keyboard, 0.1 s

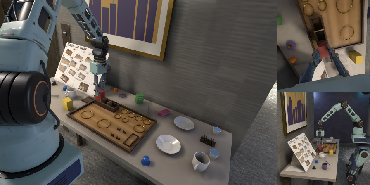R -184 430 796, -1 100 0, -52 -1 -85, 33. Base. Camera 521, 5 46 89, 99 -10 0

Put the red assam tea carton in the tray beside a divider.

> d1 f6 x4
